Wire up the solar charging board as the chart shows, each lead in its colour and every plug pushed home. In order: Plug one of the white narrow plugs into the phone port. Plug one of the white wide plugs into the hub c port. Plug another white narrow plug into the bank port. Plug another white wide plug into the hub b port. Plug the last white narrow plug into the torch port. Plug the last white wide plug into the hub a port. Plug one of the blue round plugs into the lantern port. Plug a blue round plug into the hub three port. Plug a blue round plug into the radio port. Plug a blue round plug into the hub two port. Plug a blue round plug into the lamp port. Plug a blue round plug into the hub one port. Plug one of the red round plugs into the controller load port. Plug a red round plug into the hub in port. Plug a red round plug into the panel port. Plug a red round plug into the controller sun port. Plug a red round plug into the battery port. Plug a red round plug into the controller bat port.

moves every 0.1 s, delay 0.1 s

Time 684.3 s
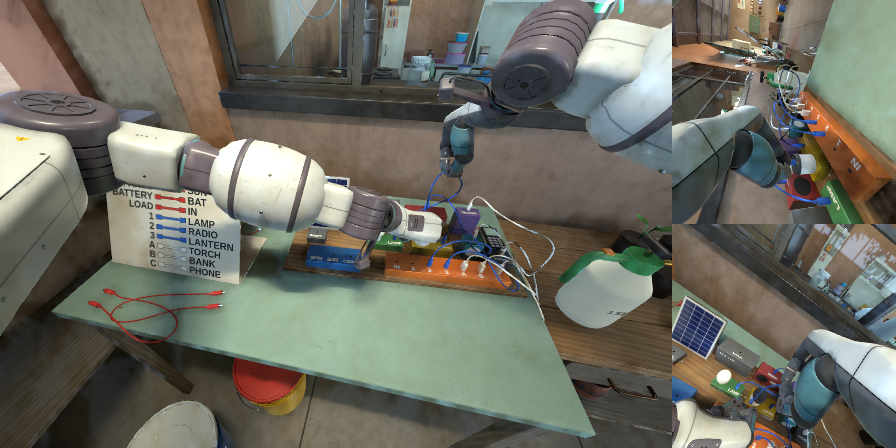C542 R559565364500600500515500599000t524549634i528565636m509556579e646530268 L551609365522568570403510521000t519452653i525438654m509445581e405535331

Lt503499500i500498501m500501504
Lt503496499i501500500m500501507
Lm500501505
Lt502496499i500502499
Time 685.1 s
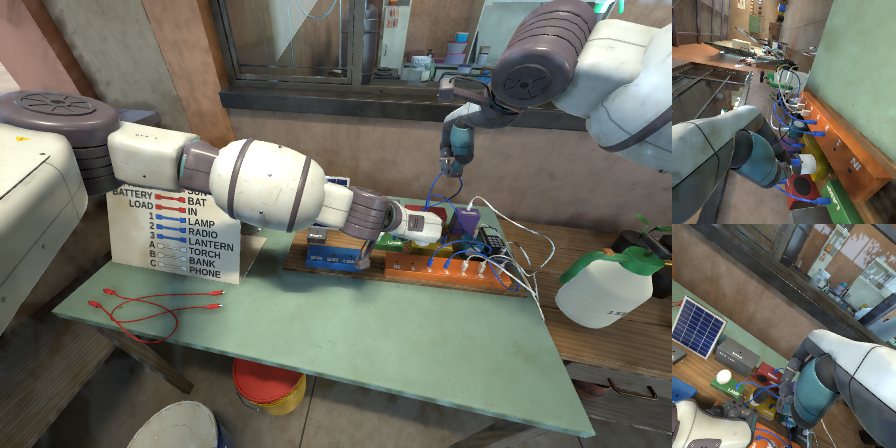C542 R559565364500600500515500599000t524549634i528565636m509556579e646530268 L551609365522568570403510521000t520452653i525436655m509446586e405535331

hold
L499496496t502498499i501501500
L497492492t501504500i499494501m500500503e499489499
L496489489t501511500i498485501m500500506e496489498
L497489489t501513500i498483500m500500507
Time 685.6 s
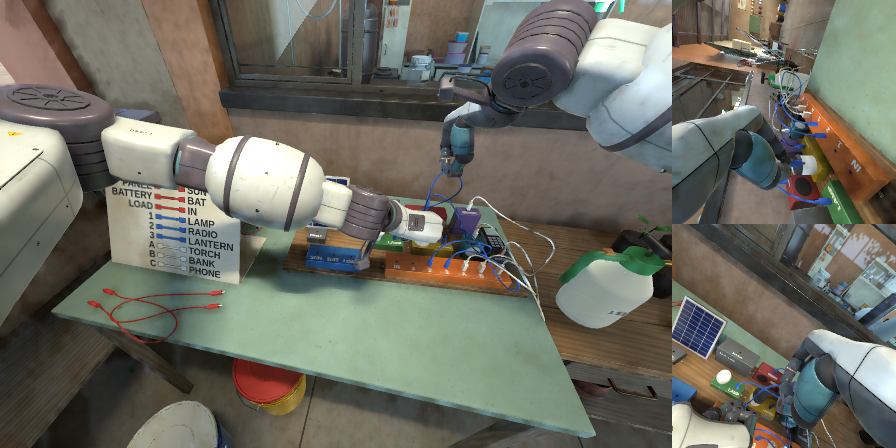C542 R559565364500600500515500599000t524549634i528565636m509556579e646530267 L550607362522568570403510521000t520453653i525433655m509446587e405533331

L498490490i499488500m500500504
L498493492
Li499499500
L499498499
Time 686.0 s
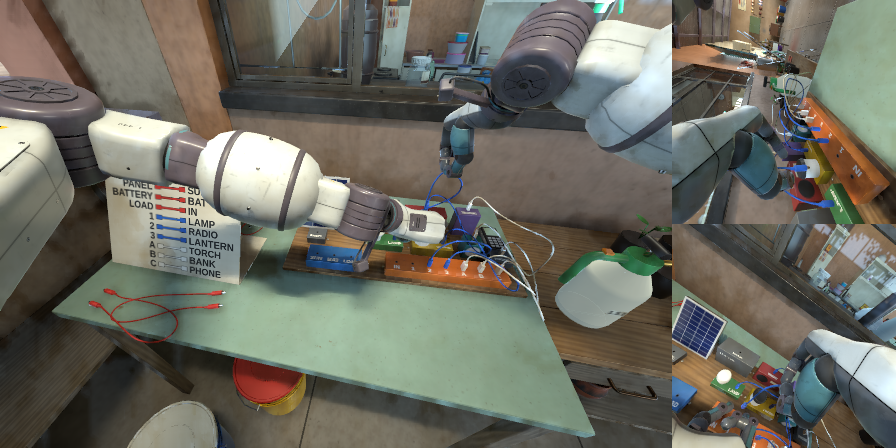C542 R559566364500600500515500599000t524549634i528565636m509556579e646530268 L549604359522568570403510521012t521465652i524419655m509446593e403531330

Lt500500501
hold
hold
hold
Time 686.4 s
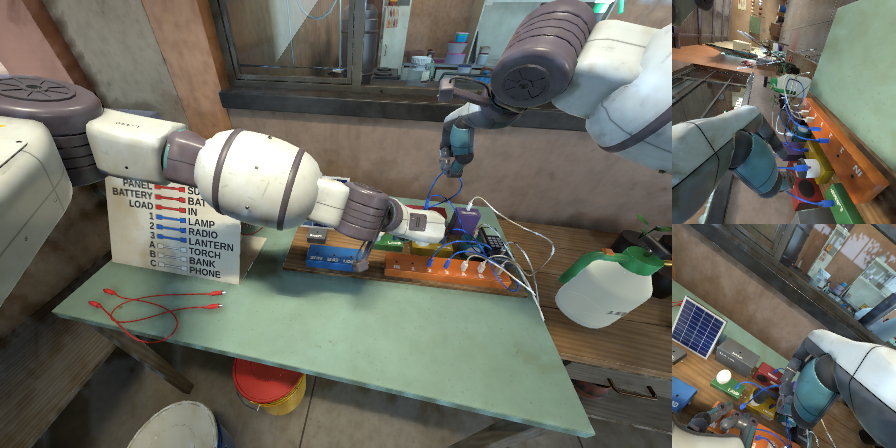C542 R559565364500600500515500599000t524549634i528565636m509556579e646530268 L549603359522568570403510521012t521465653i523419655m509446593e403531330

hold
hold
hold
L503503504
L506507508500500499500
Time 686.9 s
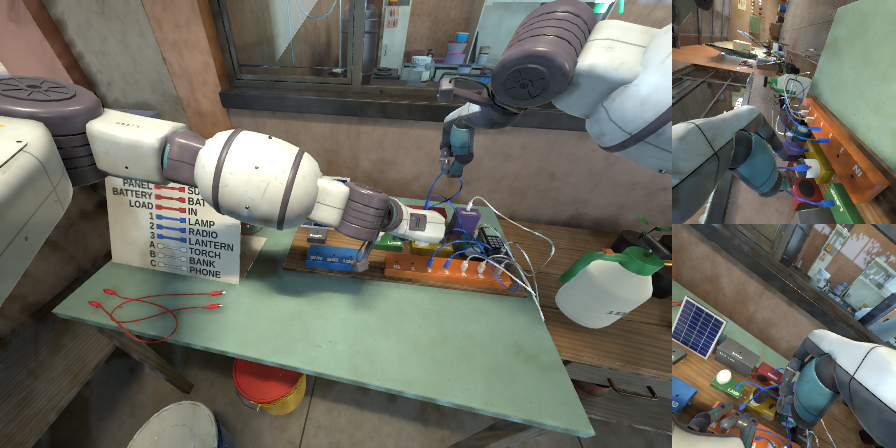C542 R559565364500600500515500599000t524549634i528565636m509556579e646530268 L549603359522568570403510521012t521465653i523419655m509446593e403531330

L507509510500500498500
L506510510500500497500
L505509510
L503508509500500498500
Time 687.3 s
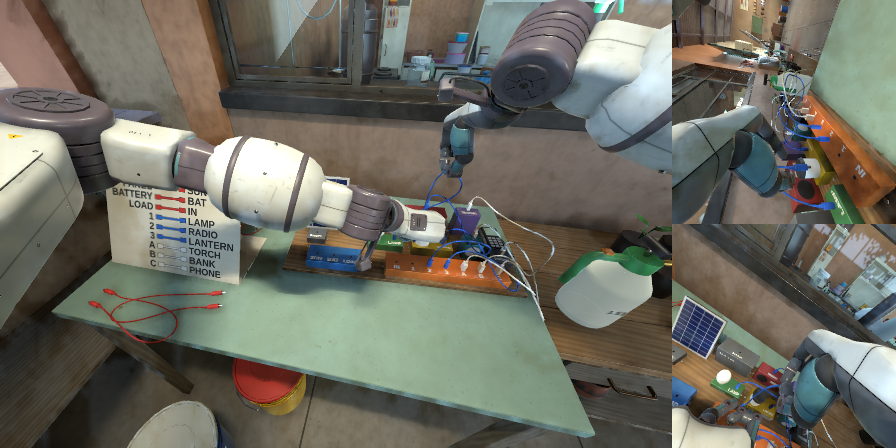C542 R559565364500600500515500599000t524549634i528565636m509556579e646530267 L552607363523568570403513520012t521465653i523419655m509446593e405537331

L502506506
L501506505501500499500
L502502503501500499500
hold
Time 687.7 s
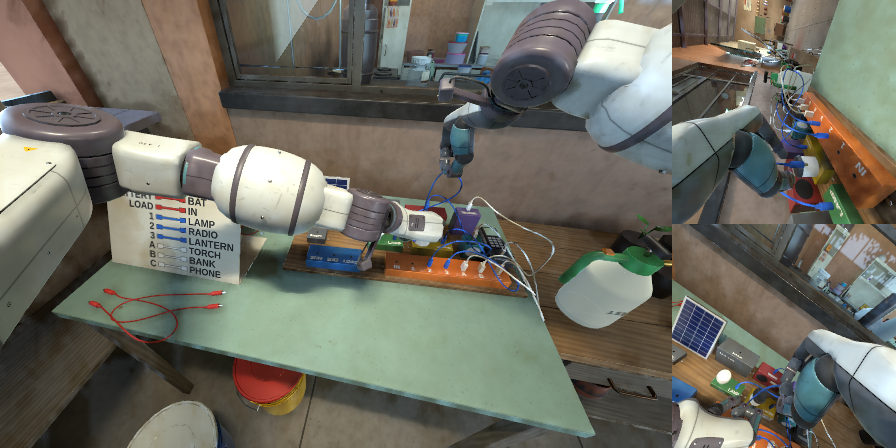C542 R559565364500600500515500599000t524549634i528565636m509556579e646530268 L552609365524567570403514520012t521465653i523419655m509446593e405539331

L500500500
hold
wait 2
L499500499
L498501498
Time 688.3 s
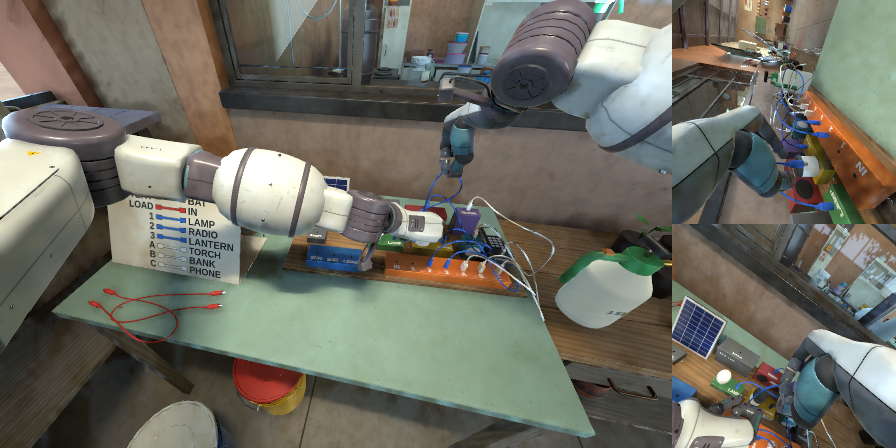C542 R559565364500600500515500599000t524549634i528565636m509556579e646530268 L553610366525567570403514520012t521465653i523419655m509446593e405541331

hold
hold
hold
Lt500496500i500504500
Lt501494500i501506500
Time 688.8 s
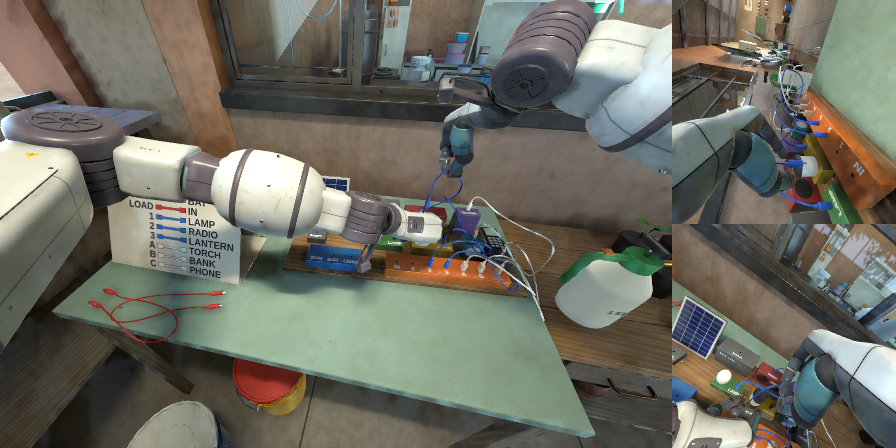C542 R559565364500600500515500599000t524549634i528565636m509556579e646530268 L552610365525567570403514520012t521465653i523419655m509446593e404541331

hold
Lt500495500i501506500
Lt500495500i500505500
Lt500495500i500504500
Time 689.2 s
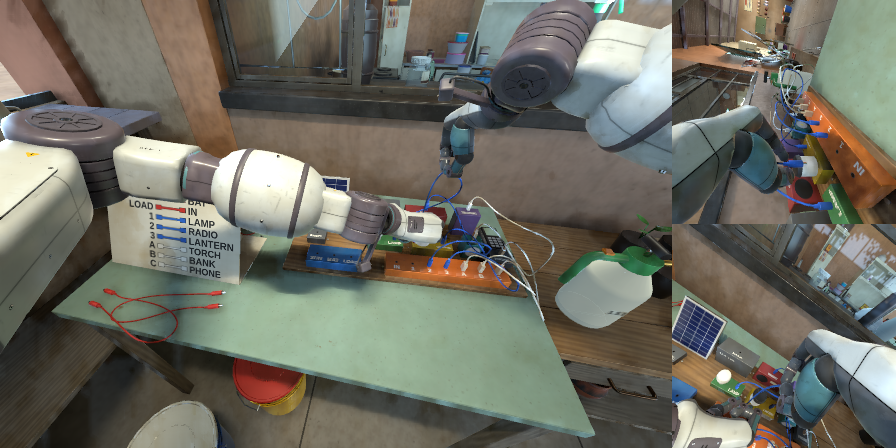C542 R559565364500600500515500599000t524549634i528565636m509556579e646530268 L552610365525567570403514520003t522459653i524425655m509446593e404541331

Lt500496499i500505499m500500499
Lt500498500i500501500m500500501
Lm500500501
Lm500500501
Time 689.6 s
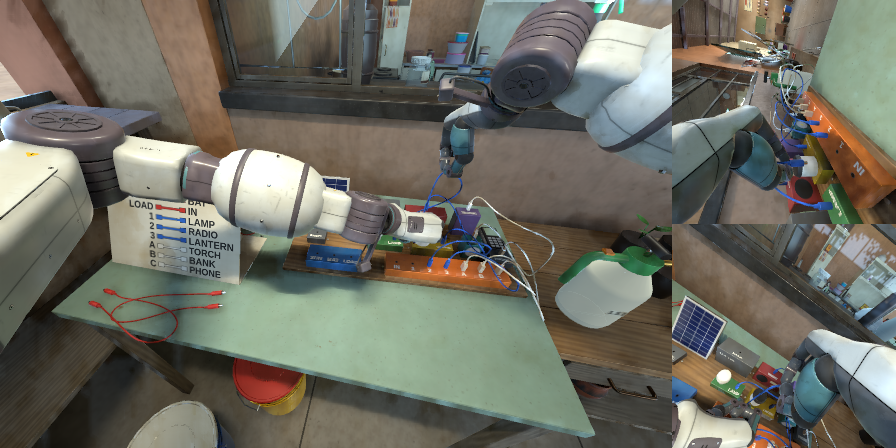C542 R559565364500600500515500599000t524549634i528565636m509556579e646530268 L552610365525567570403514520000t522454653i524430655m509446592e404541331

hold
hold
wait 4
Lt500496500i501505500
Lt500498499i501503499m500500499
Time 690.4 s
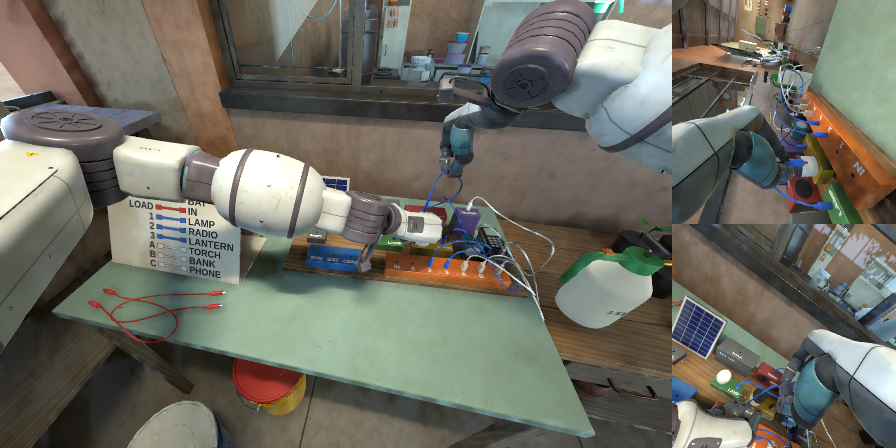C542 R559565364500600500515500599000t524549634i528565636m509556579e646530268 L552610365525567570403514520000t521454654i524429655m509446593e404541331

Lt500494498i501507498m500500497
Lt500493498i501507498m500501496
Lm500501496
Lm500500496
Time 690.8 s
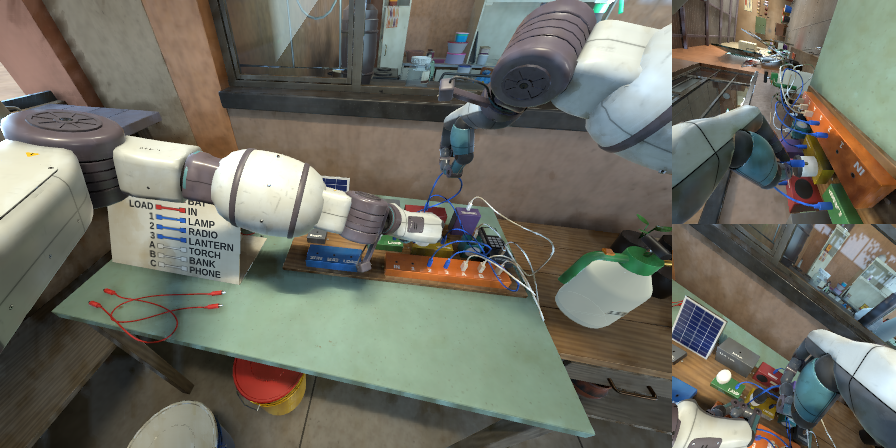C542 R559565364500600500515500599000t524549634i528565636m509556579e646530268 L552610365525567570403514520000t521453653i525431655m509446591e404541331

Lm500500496
Lm500500497
Li501507498m500499497
Lt501493498
Lm500499498
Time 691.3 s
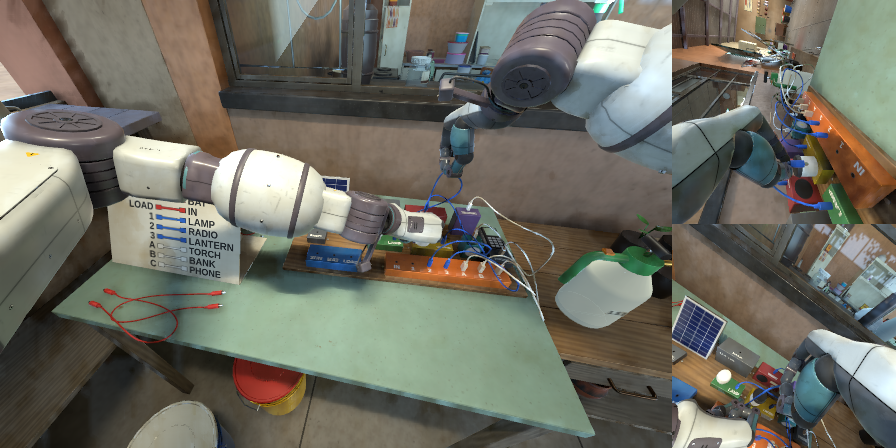C542 R559565364500600500515500599000t524549634i528565636m509556579e646530268 L552610365525567570403514520000t521452654i525431656m509446585e404541331

Lt501495498i501505498
Lt501502499i500498499m500500503
Lt500509500i499491499m500500507
Lt500511500i498488500m500500508
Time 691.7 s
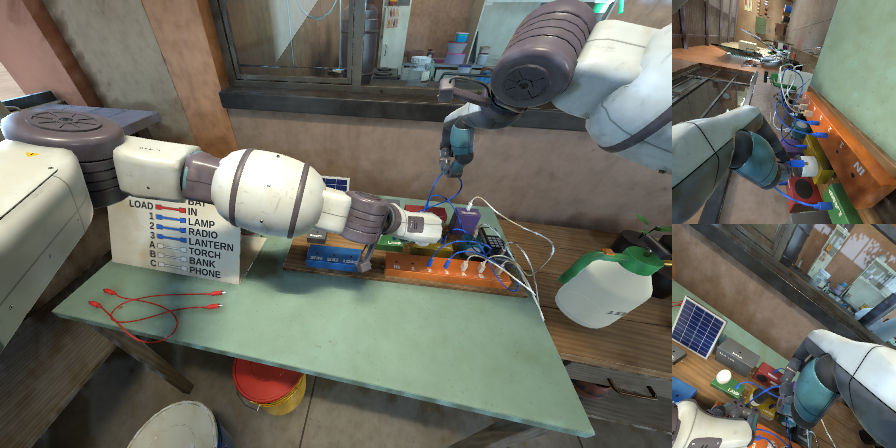C542 R559565364500600500515500599000t524549634i528565636m509556579e646530268 L552610365525567570403514520000t522455653i524429655m509445587e404541331

Lt500510500m500500506
Lt500505500i499495500
hold
hold
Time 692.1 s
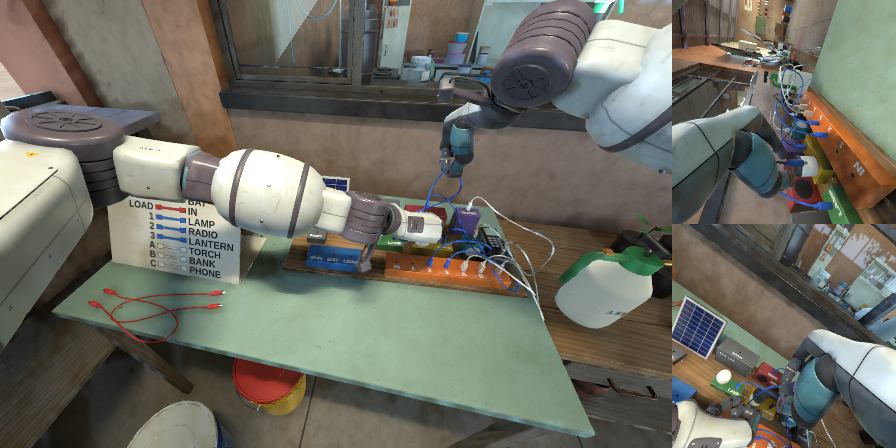C542 R559565364500600500515500599000t524549634i528565636m509556579e646530268 L552610365525567570403514520011t521464653i523420655m509445593e404541331

L500500499
hold
L500500498
L500500499
hold
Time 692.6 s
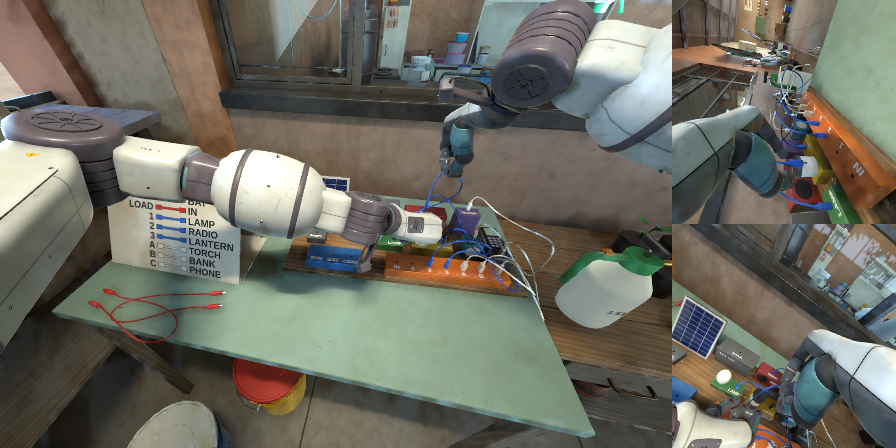C542 R559565364500600500515500599000t524549634i528565636m509556579e646530268 L552610365525567570403514520012t521465653i523420655m509445593e404541331

hold
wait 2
Lt500496500i500503500
Lt500495500i501505500
Lt500495500
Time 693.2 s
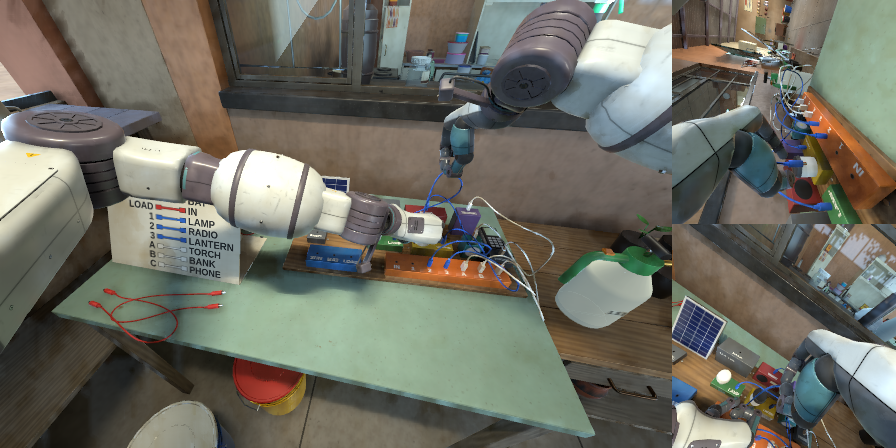C542 R559565364500600500515500599000t524549634i528565636m509556579e646530268 L552610365525567570403514520009t521463653i523421655m509445593e404541331

Lt500496500i501505500
Lt500496500i500504500
Lt500496500i500504500
Lt500499500i500501500
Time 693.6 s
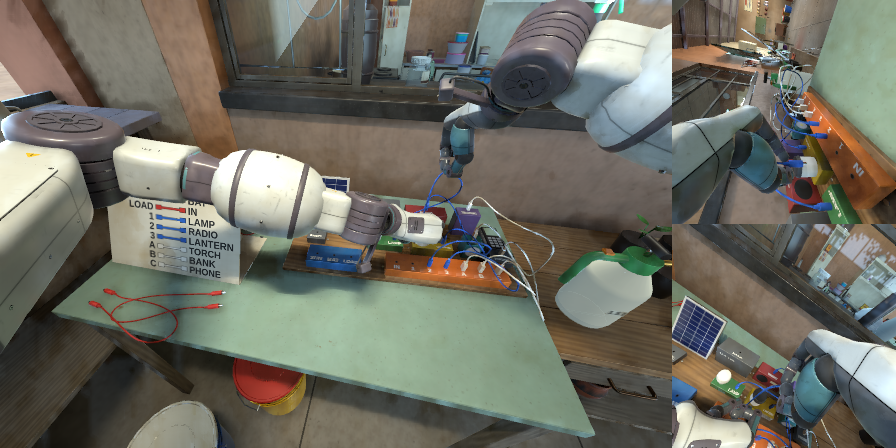C542 R559565364500600500515500599000t524549634i528565636m509556579e646530268 L552610365525567570403514520001t522457653i524427655m509445593e404541331

Lt500496499i501504499m500500499
Lt500499500i500501500m500501500
Lt500499500i500501500
Lt500496499i500504499m500500499
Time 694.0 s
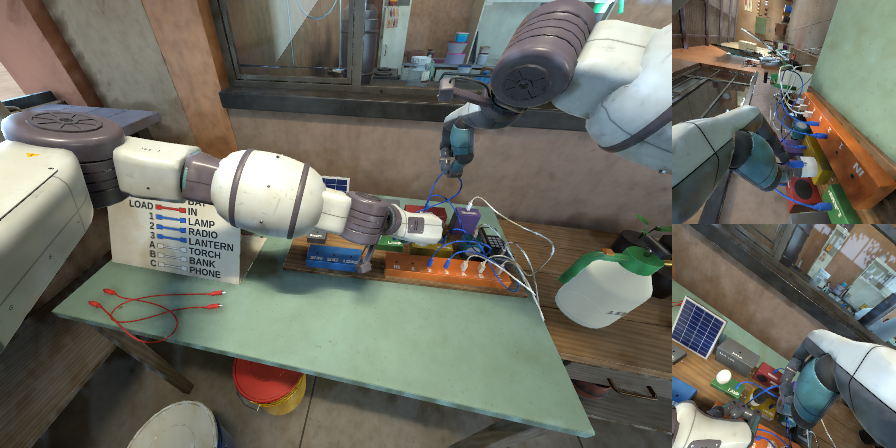C542 R559565364500600500515500599000t524549634i528565636m509556579e646530268 L552610365525567570403514520000t522455653i524429655m509446592e404541331

Lt500492498i501508498m500501496
Lt501491497i502508497
Lt501494498i501506498m500500496
Lm500500496
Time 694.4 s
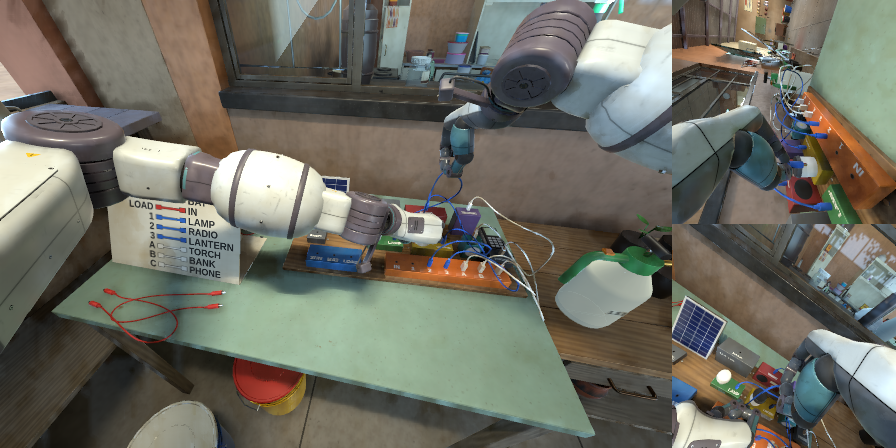C542 R559565364500600500515500599000t524549634i528565636m509556579e646530268 L552610365525567570403514520000t522453652i525431654m509447589e404541331

Lt501494498m500500496
Li501507498m500500496
Lt500493498m500500496
Lm500500496
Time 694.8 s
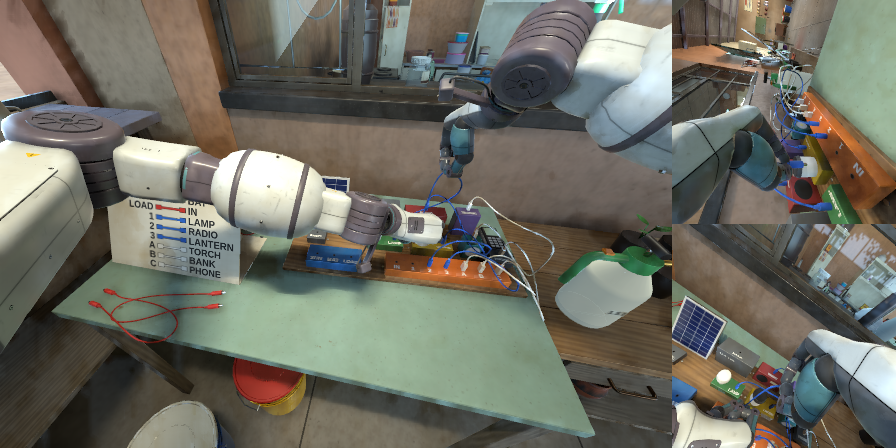C542 R559565364500600500515500599000t524549634i528565636m509556579e646530268 L552610365525567570403514520000t522453652i525431654m509446584e404541331

Lm500500496
Lm500499497
hold
hold
Lt501493498m500499499
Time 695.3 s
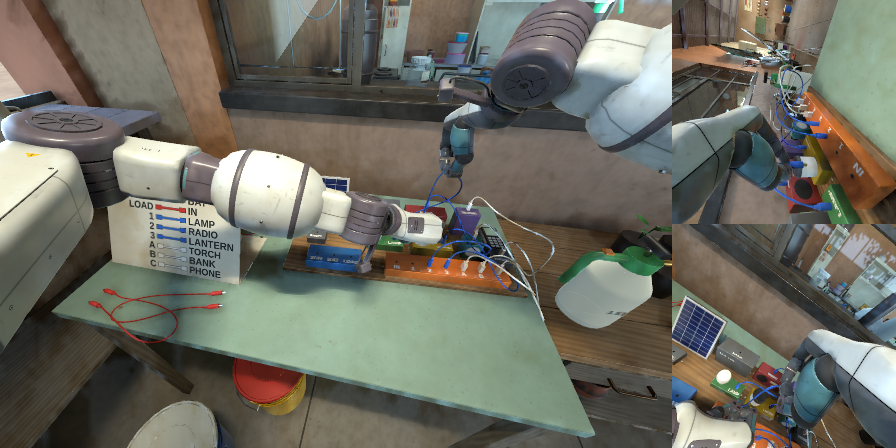C542 R559565364500600500515500599000t524549634i528565636m509556579e646530268 L552610365525567570403514520000t521453652i525431654m509445579e404541331

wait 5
R501510494 L501505494499500499500
R501521487 L501511487e498513499
R501529484 L501516484499500499500e498517499
R500528486 L501515487499500499500e498517499
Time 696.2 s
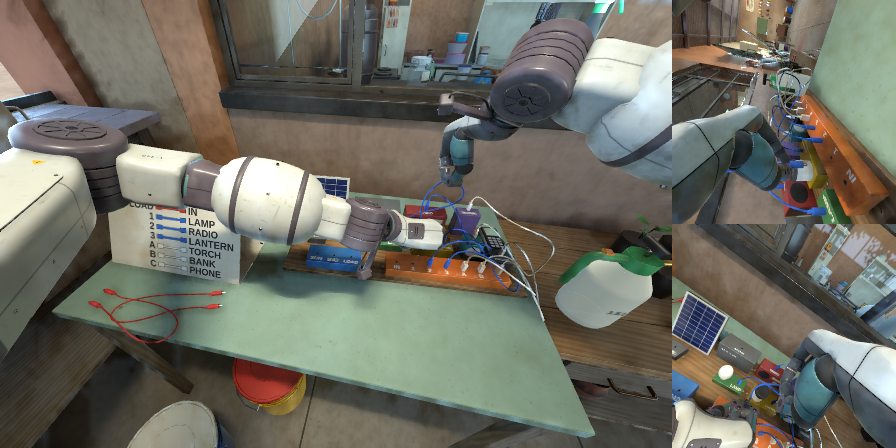C542 R559571361500600500515500599000t524549634i528565636m509556579e647532266 L552613361525567569403516520000t521453652i525431654m509444579e404544331

R500524490 L500515490498500499500e497518498
R500517495 L500514494e497516498
R500511497 L500511498499500499500e498512498
R500509498 L500510499e499508499
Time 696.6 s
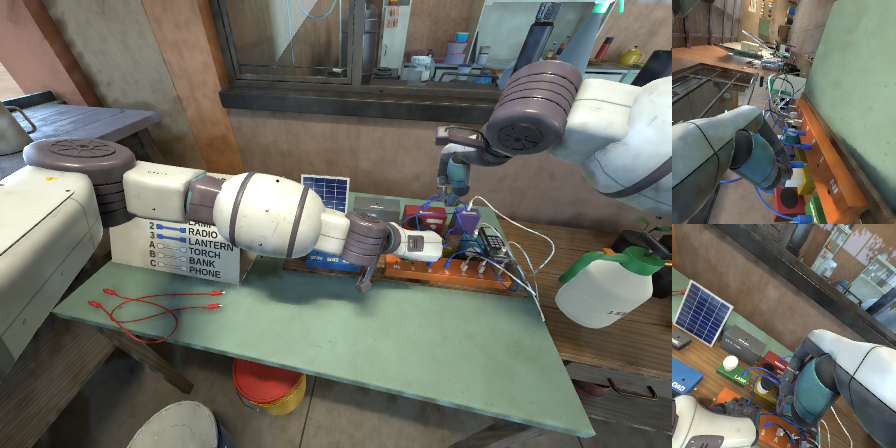C542 R559579358500600500515500599000t524549634i528565636m509556579e649536263 L553619358526568568403517520000t521453652i525431654m509444579e403550330

L500504500e499502500
R500502500 Le500501500
hold
hold
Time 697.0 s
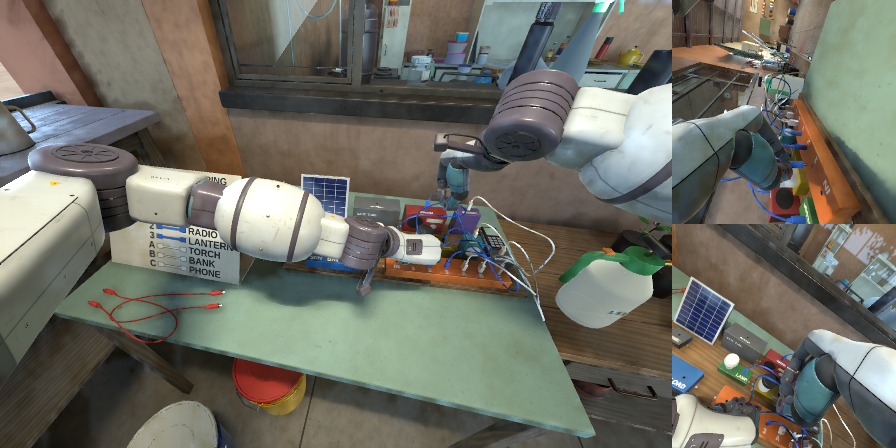C542 R559581357500600500515500599000t524549634i528565636m509556579e649537263 L552620357526569568404518520000t521453652i525431654m509444579e403552330

hold
hold
L499501499501500500500
L499503498502500500500
L499504498502500501500
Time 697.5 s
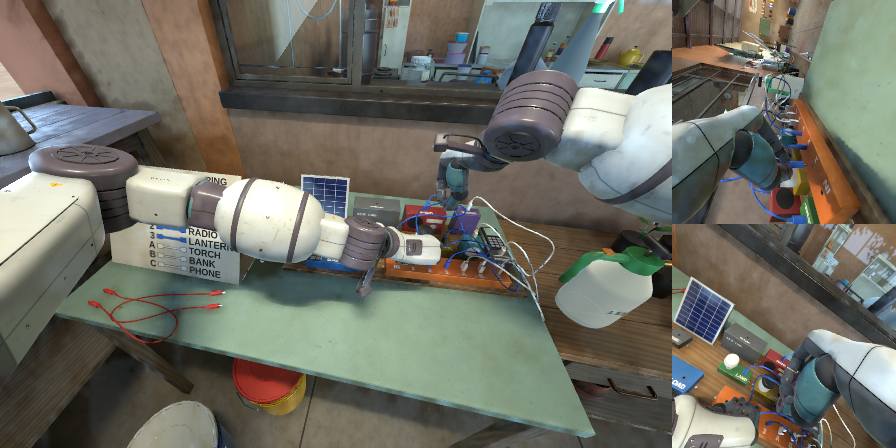C542 R559581357500600500515500599000t524549634i528565636m509556579e649537263 L552621357526568568404517520000t521453652i525431654m509444579e403553330

L499503499502500501500
L499502499502500501500
L499503499502500501500
L500502500
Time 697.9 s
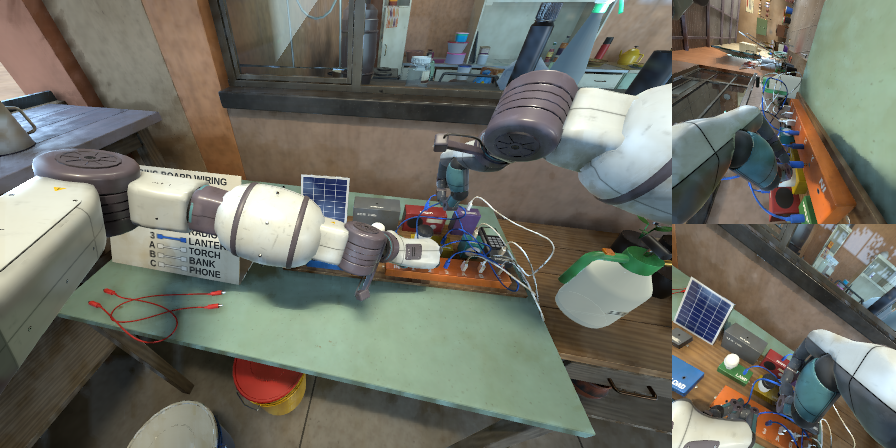C542 R559581357500600500515500599000t524549634i528565636m509556579e649537263 L552622357526566570403516520000t521453652i525431654m509444579e403554330

L500502500
L501502501
L502503502
L503503503
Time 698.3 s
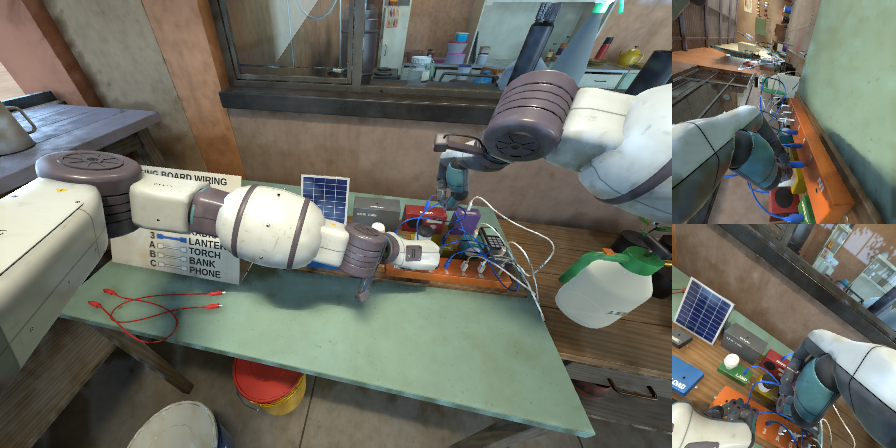C542 R559581357500600500515500599000t524549634i528565636m509556579e649537263 L552623357525566571403515521000t521453652i525431654m509444579e403555330

L502503502
L501503501
L499504499500500499500
L498505499499500498500
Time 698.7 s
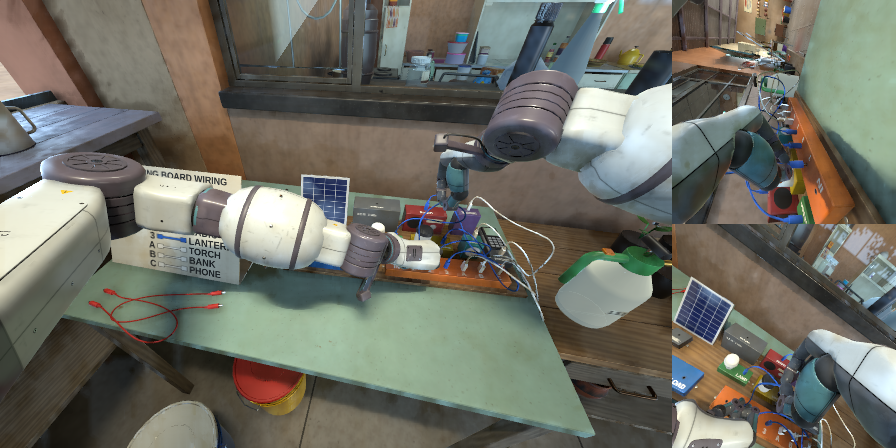C542 R559581357500600500515500599000t524549634i528565636m509556579e649537263 L553624358525566571403515521000t521453652i525431654m509444579e404556330

L497505499499500498500
L497504500
L498504500500500499500
hold
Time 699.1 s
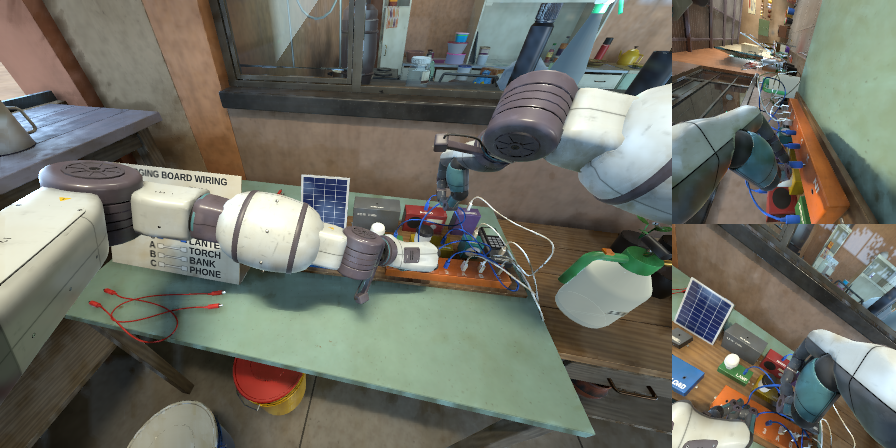C542 R559581357500600500515500599000t524549634i528565636m509556579e649537263 L552625357527566570404518521000t520453652i525431654m509444579e402559329

hold
L499504500500500499500t502492498i502509497
L499506500501499498500t502490497i502511496
L498508500501499497500
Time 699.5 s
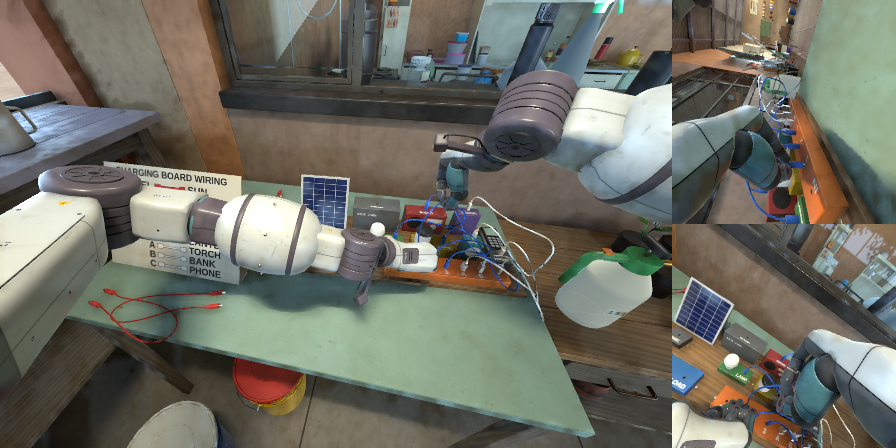C542 R559581357500600500515500599000t524549634i528565636m509556579e649537263 L552625357528565571404520520000t520452652i525431654m509444579e401562328

L499508501500500498500t502490497
L499509502e497506498
L499510502499500499500e499504499
L498510501e498507498
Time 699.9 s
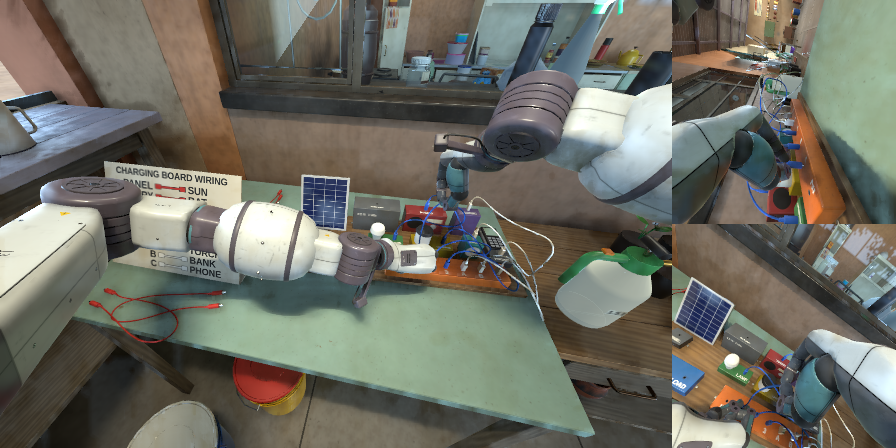C542 R559581357500600500515500599000t524549634i528565636m509556579e649537263 L552626357530564571405522521000t519451652i524430654m509444579e400565327

L498510502499500499500e497509497
L498509502499500499500
L498507502499500499500
L499505501500499501500
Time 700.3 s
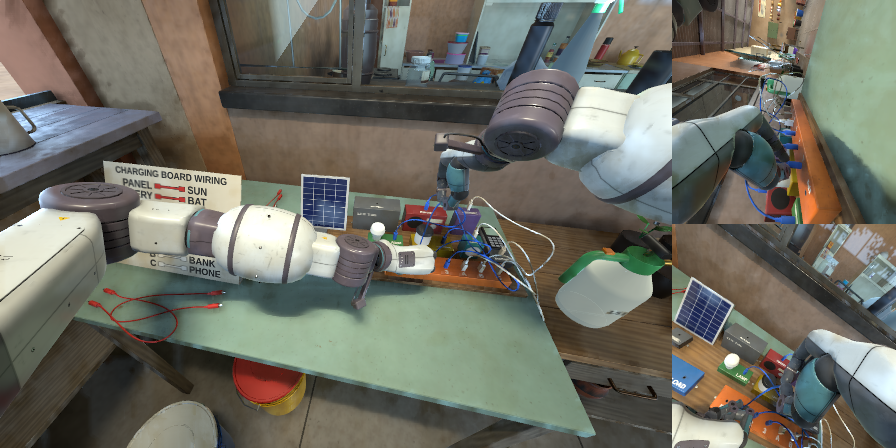C542 R559581357500600500515500599000t524549634i528565636m509556579e649537263 L552626357532563571405524521000t519451652i524430655m509444579e399567326

L500504501500499503500
L501504501500500503500
hold
hold
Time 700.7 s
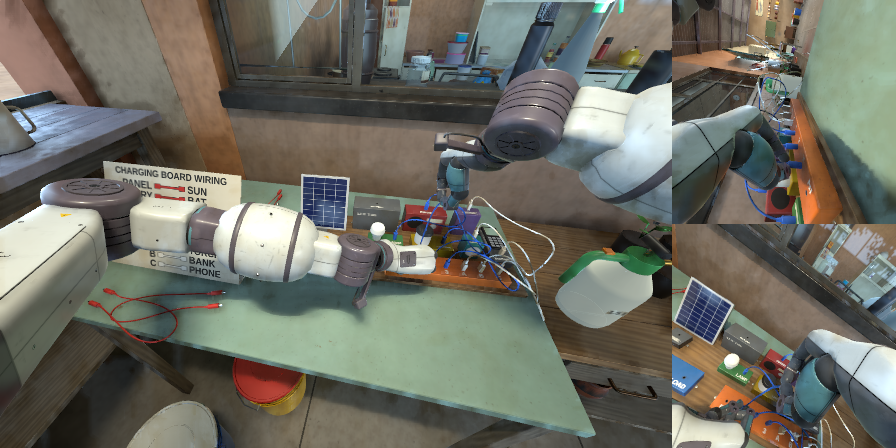C542 R559581357500600500515500599000t524549634i528565636m509556579e649537263 L552626357530564571405522521000t519451652i524430655m509444579e400565327

hold
L499503501
L499501501
hold
hold
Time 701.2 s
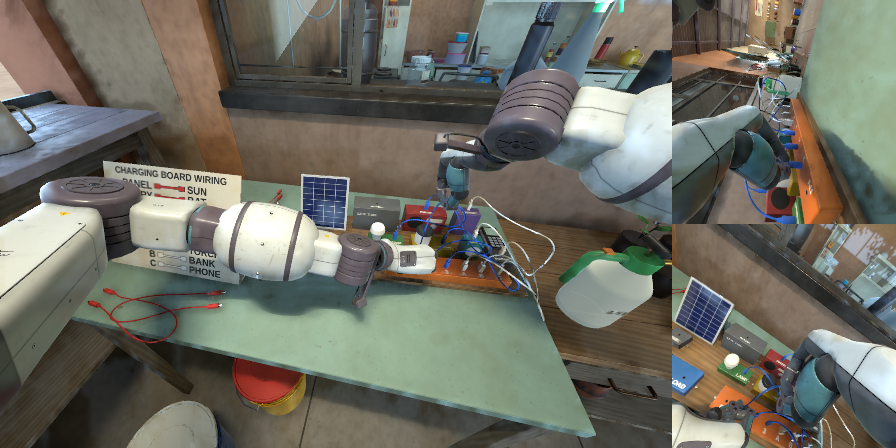C542 R559581357500600500515500599000t524549634i528565636m509556579e649537263 L552626357530564571405522521000t520451652i525430655m509444579e400564327

hold
L500500500
hold
hold
hold
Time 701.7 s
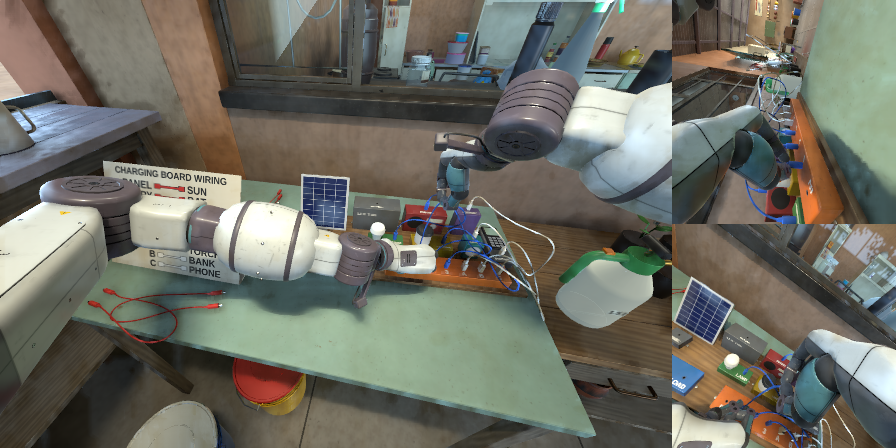C542 R559581357500600500515500599000t524549634i528565636m509556579e649537263 L552626357530564571405522521000t520451652i525430654m509444579e400564327

L500500500
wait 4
Lt502497499i501505498m500500502
Lt502507501i499496500m500501505
Lt501512501i498490500m500501512
Lt501513501i498489501m500501508
hold
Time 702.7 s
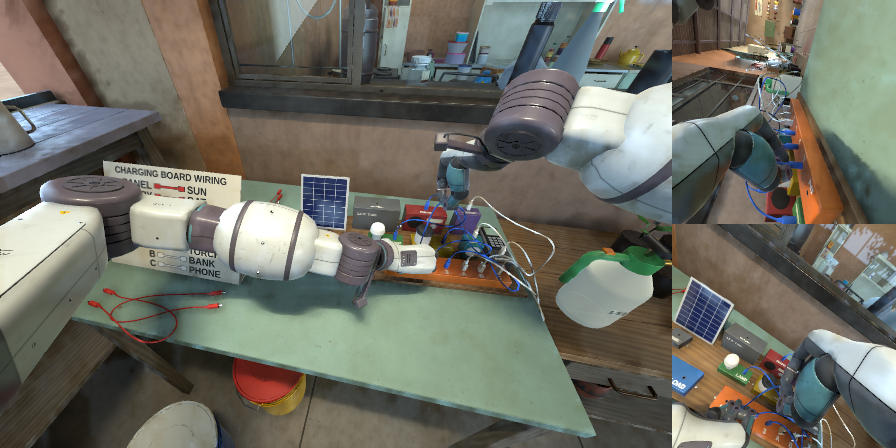C542 R559581357500600500515500599000t524549634i528565636m509556579e649537263 L552626357530564571405522521004t521459653i524424654m509446587e400564327

Lt501503500i500497500m500500503
hold
Lt500499500m500500503
Lm500500502
R501501500 L499499498
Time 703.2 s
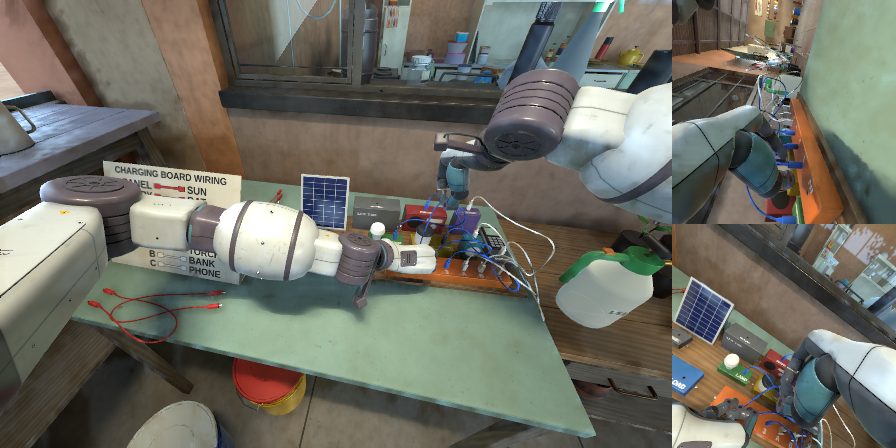C542 R559581357500600500515500599000t524549634i528565636m509556579e649537263 L552626357530564571405522521011t522465653i523419655m509446591e400564327

R506503502 L496497490
R512505505 L493494481
R516507507 L491490473
R518508508 L490488470e490495497
